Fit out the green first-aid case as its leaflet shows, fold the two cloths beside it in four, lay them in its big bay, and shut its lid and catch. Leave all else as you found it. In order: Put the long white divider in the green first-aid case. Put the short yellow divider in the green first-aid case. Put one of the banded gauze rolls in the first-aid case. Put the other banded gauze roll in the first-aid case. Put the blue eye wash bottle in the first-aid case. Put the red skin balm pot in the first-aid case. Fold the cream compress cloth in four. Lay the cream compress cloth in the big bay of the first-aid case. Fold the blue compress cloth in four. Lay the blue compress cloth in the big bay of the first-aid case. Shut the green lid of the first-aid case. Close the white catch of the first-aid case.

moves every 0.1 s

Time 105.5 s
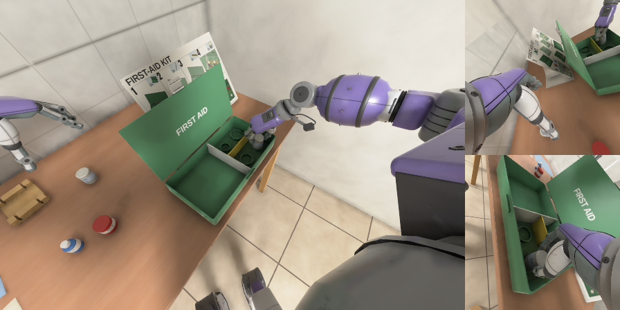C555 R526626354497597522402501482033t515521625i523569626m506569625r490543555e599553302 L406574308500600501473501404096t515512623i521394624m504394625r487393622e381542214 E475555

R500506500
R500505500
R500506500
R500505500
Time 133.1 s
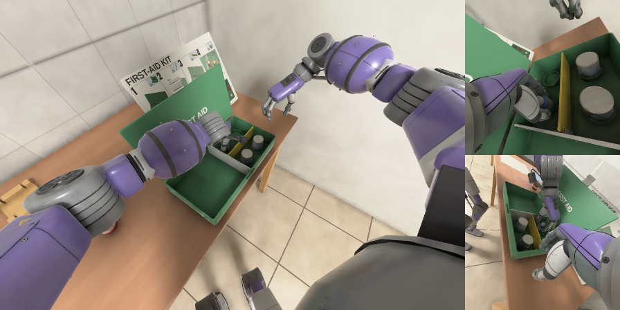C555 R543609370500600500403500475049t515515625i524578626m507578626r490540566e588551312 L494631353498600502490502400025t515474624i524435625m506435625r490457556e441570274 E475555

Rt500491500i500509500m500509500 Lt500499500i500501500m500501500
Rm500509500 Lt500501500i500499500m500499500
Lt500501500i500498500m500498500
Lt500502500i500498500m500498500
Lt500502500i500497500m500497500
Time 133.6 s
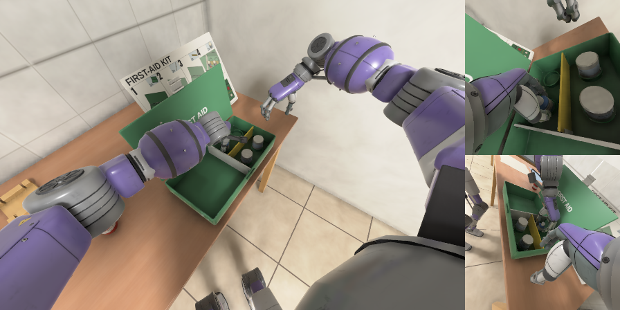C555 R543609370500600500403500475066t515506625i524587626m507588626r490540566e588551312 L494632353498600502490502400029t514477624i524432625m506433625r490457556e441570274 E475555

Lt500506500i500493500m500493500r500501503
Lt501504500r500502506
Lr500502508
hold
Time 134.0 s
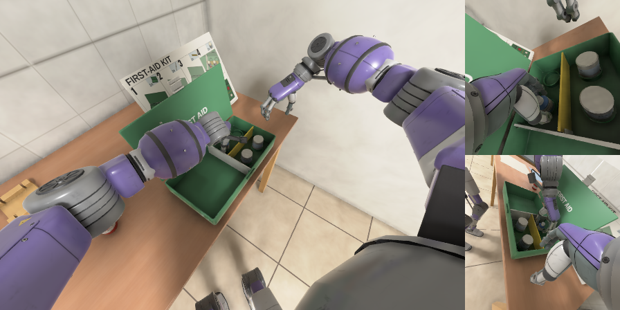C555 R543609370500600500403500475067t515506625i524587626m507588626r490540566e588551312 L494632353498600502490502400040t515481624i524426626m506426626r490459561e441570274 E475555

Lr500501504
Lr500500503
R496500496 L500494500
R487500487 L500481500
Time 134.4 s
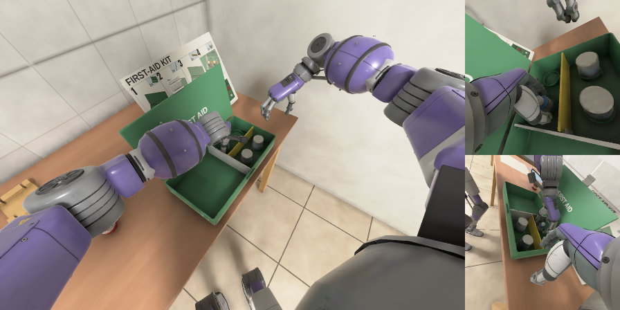C555 R542609370500600500403500475067t515506625i524587626m507588626r490540566e588551311 L494631353498600502490502400041t515481624i524426626m506426626r490460566e441570274 E475555

R476500477500501501500 L499469499
R467500468500501502500 L496463496
R461500463499501502500 L490461491500501500500
R459500461499501502500 L480461482500502500500e466483495
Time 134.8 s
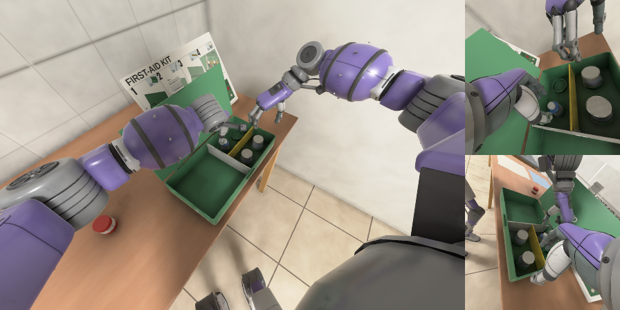C555 R529610357498600500403498476067t515506625i524587626m507588626r490540566e593552307 L492616351498600502490502401041t515481624i524426626m506426626r490460566e434565275 E475555

R458499460499501503500 L472462475499502500500e458482489
R457500459 L467461470499503500500e455483484
R458500460500501502500e498502501 L466462469499503499500e457484481
R458500461500501503500e495503503 L466463470499503499500e460482478
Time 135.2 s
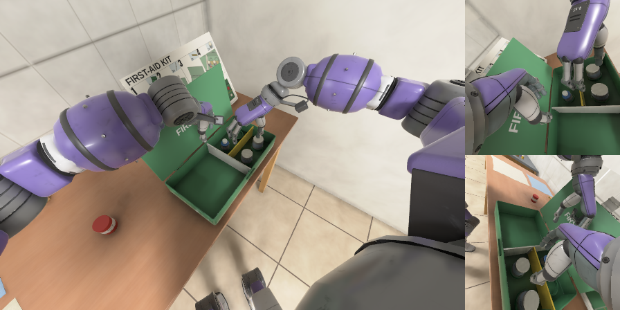C555 R511609340496600499403496478067t515506625i524587626m507588626r490540566e594553306 L479599340499600502486502401041t515481624i524426626m506426626r490460566e416557268 E475555

R458499462499501503500 L467463470499503500500
R457500462499501502500 L467463470499503500500
R456502462499501502500 L466462470498503500500
R455501464499501503500 L466461470498503500500
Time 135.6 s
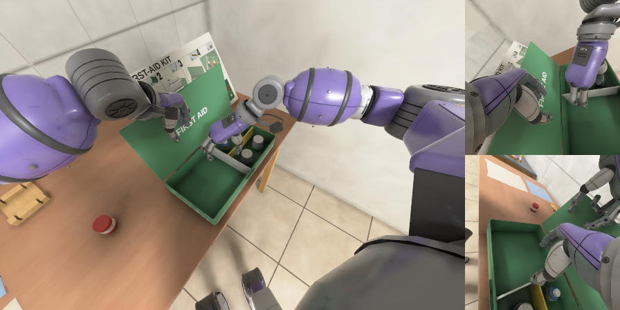C555 R495610326493600499402493479067t515506625i524587626m507588626r490540566e588557309 L467586329499600502483502402041t515481624i524426626m506426626r490460566e401550258 E475555

R454502465499501503500 L466461469499503500500
R453502466 L465461469499502499500
R453503467500501502500e462517510 L466463470499502499500e476476465
R452504469500501502500 L467463471499503500500
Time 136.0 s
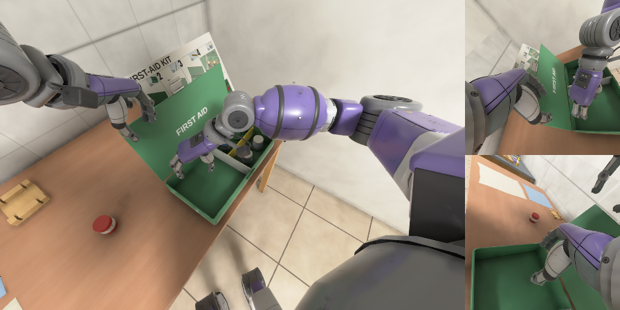C555 R472611310490599498402490481067t515506625i524587626m507588626r490540566e574565313 L451567314499600501479501402041t515481624i524426626m506426626r490460566e390541244 E475555

R451504470500501502500 L466462471499503500500
R451505472500501502500 L467463471499503499500
R449505473 L470465473499503499500
R448505475500500502500 L476473478
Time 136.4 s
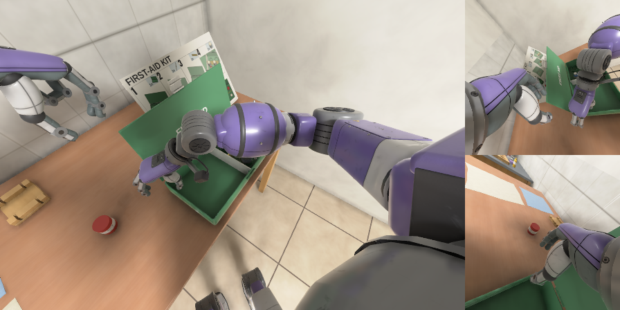C555 R451613298488599498403487482067t515506625i524587626m507588626r490540566e554573314 L437552302500600501474501403041t515481624i524426626m506426626r490460566e383533228 E475555

R448506477499501502500 L483481486499501500500
R449507478499501502500 L492491494
R448507477500501502500
R449507478500501502500e452504484
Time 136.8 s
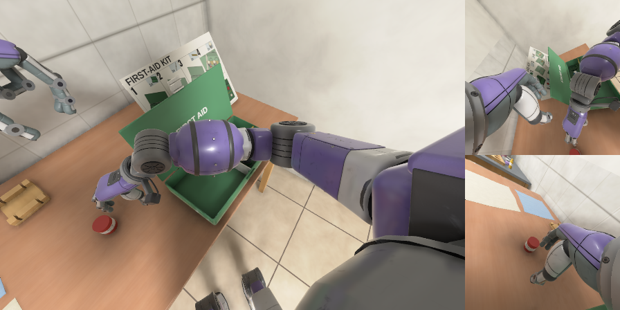C555 R428615288485599497403485483067t515506625i524587626m507588626r490540566e531578309 L433547298500600500473500404041t515481624i524426626m506426626r490460566e382531224 E475555

R454506480500500502500
R462504484500500502500
R474503489
R488502496
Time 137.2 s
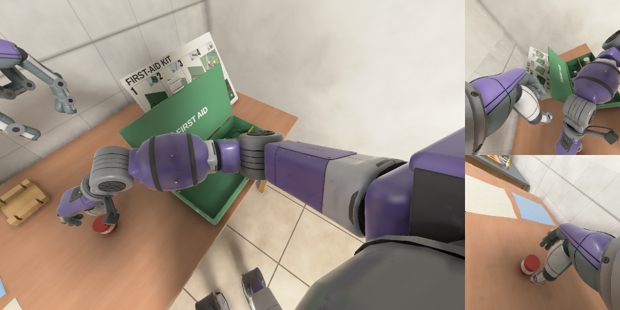C555 R412617281484599496403483483067t515506625i524587626m507588626r490540566e516578303 L433547298500600500473500404041t515481624i524426626m506426626r490460566e382531224 E475555

hold
hold
hold
hold
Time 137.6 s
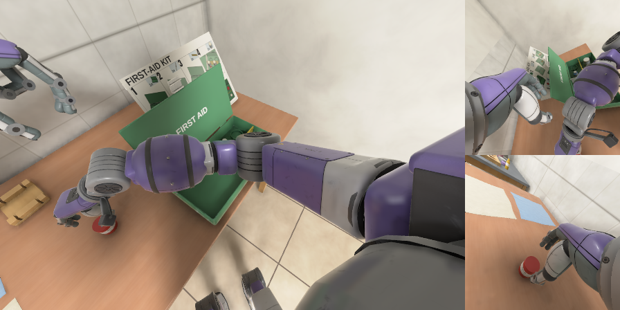C555 R411617281483599497403483483067t515506625i524587626m507588626r490540566e515578302 L433547298500600500473500404041t515481624i524426626m506426626r490460566e382531224 E475555

R497513500
R495525500
R494530499
R495526499
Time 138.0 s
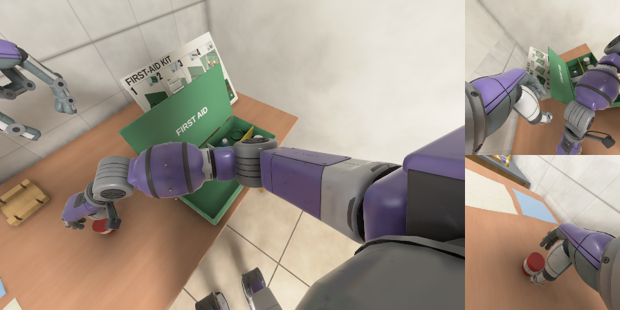C555 R409626281483599496403483483067t515506625i524587626m507588626r490540566e514581299 L433547298500600500473500404041t515481624i524426626m506426626r490460566e382531224 E475555

R497516500
hold
L500500500
Ri500499500m500497500
Rt500502500i500497500m500495500
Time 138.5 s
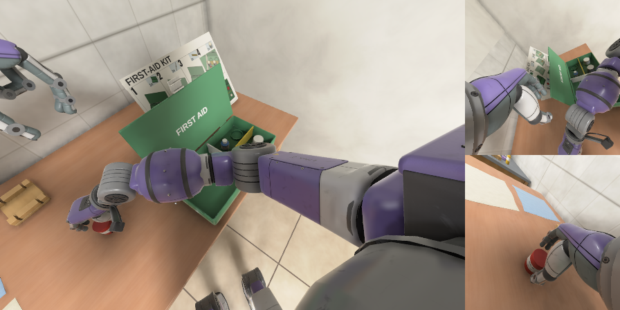C555 R409630281483599497403483483067t515506625i524587626m507588626r490540566e513582298 L433547298500600500473500404041t515481624i524426626m506426626r490460566e382531224 E475555

hold
Ri500497500m500495500
Rt500502500i500497500m500495500
Rt500502500i500496500m500495500
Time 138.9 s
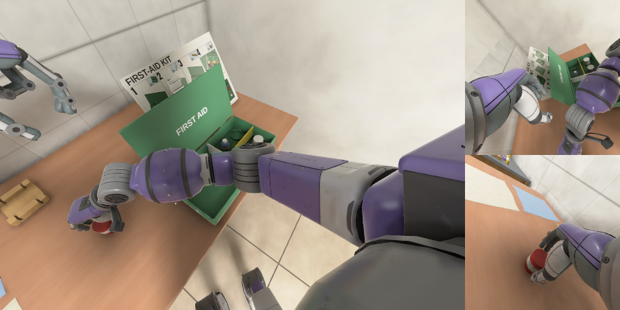C555 R409630281483599497403483483059t515508625i524583626m507580626r490540566e513582298 L433547298500600500473500404041t515481624i524426626m506426626r490460566e382531224 E475555

Rm500495500
Rt500503500i500496500m500494500
Ri500495500m500494500
Rt500503500i500494500m500494500
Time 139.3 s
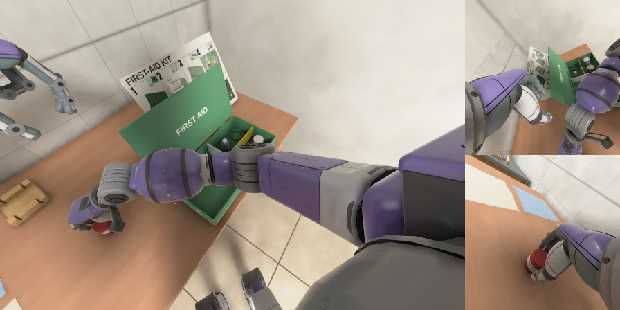C555 R409630281483599497403483483050t515511625i524578626m506573626r490540566e513582298 L433547298500600500473500404041t515481624i524426626m506426626r490460566e382531224 E475555

Rt500503500i500494500m500494500
Rt500504500i500493500m500494500
Rt500504500i500493500m500494500
Rt500505500i500493500m500494500
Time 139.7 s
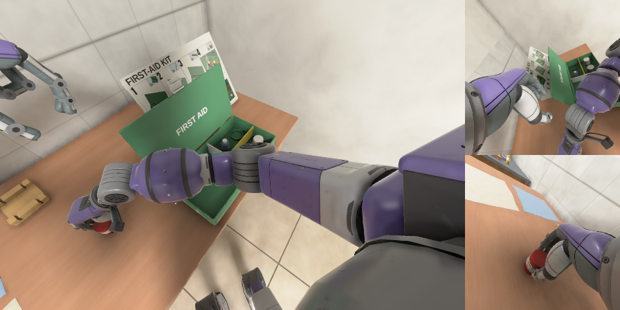C555 R409630281483599497403483483041t515513625i524570626m507568626r490540566e513582298 L433547298500600500473500404041t515481624i524426626m506426626r490460566e382531224 E475555

Rt500500499i500493499m500499499
Rt500505499i500497499m500498499
Rt501511499i499496499m500496498r500500499
Rt501516498i499496499m500494498r500500497
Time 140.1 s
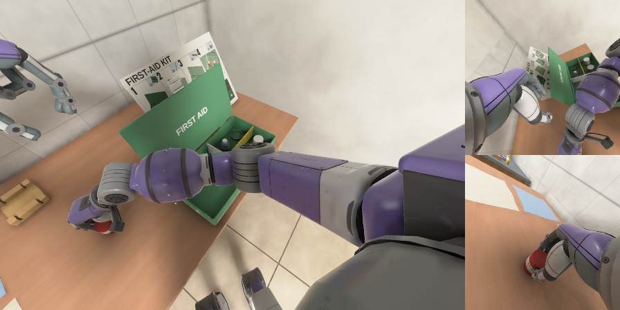C555 R409630281483599497403483483039t515513624i524568626m507566625r490540565e513582298 L433547298500600500473500404041t515481624i524426626m506426626r490460566e382531224 E475555

Rt501512499i499496499m500495498
Ri499495499r500500497
Rr500500497
hold
Rr500500497
R500498500i500494498m499494498r500501497
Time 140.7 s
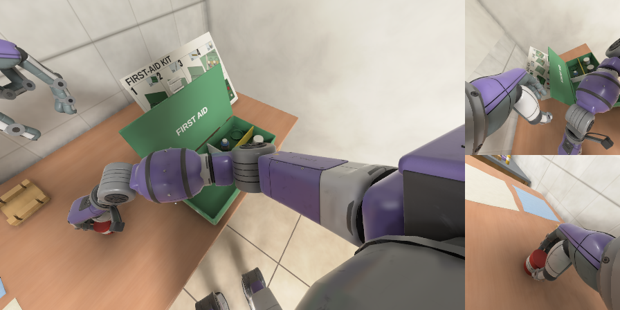C555 R409630281483599497403483483038t515514624i523569626m507566625r490540560e513582298 L433547298500600500473500404041t515481624i524426626m506426626r490460566e382531224 E475555

R500485500t501512498
R503472501r500501498
R515468506r500501498
R529473512501500501500t501513499i499494499e527492521
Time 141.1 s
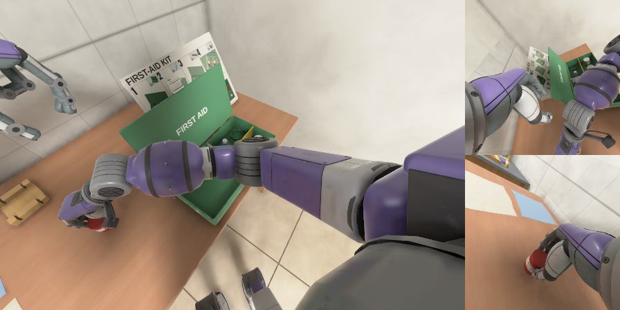C555 R410622281483598497403483483038t515514624i524568625m506566625r490541558e516580301 L433547298500600500473500404041t515481624i524426626m506426626r490460566e382531224 E475555

R542477518t501514499i499493499m500494498r500501499
R549483521r500501499
R553486523501499500500
R555486523
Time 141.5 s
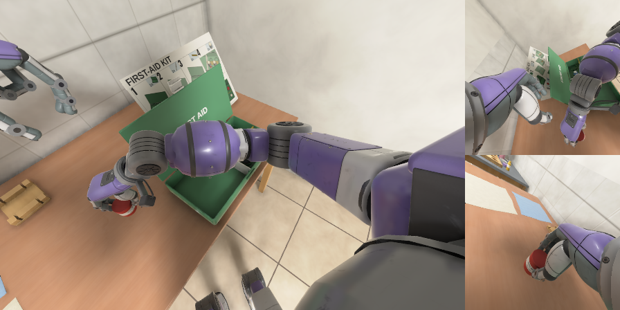C555 R431612290481598499403481483038t515514625i524568626m506566625r490543556e535577311 L433547298500600500473500404041t515481624i524426626m506426626r490460566e382531224 E475555

R553487524501499500500
R553488527
R551490531501499501500
R549492535
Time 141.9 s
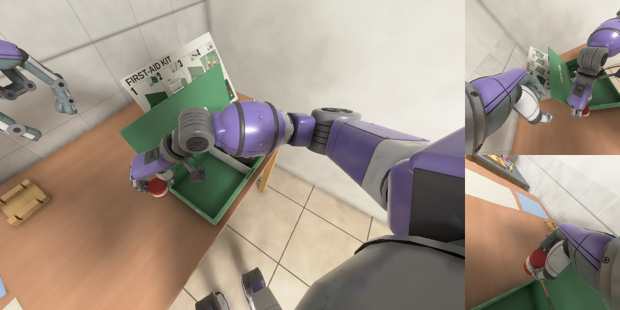C555 R453607301480598500404481481038t515514625i524568626m506566625r490543556e558572314 L433547298500600500473500404041t515481624i524426626m506426626r490460566e382531224 E475555

R546494538e547476502
R543496540e540476500
R540498544499500499500
R537500546499501499500
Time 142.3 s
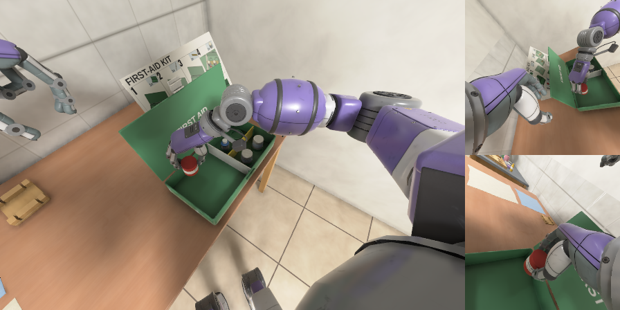C555 R471605318480598500404481481038t515514625i524568626m506566625r490543556e577562314 L433547298500600500473500404041t515481624i524426626m506426626r490460566e382531224 E475555

R535502548499501499500
R533504548499500499500
R532505551499500499500
R531506551499500499500
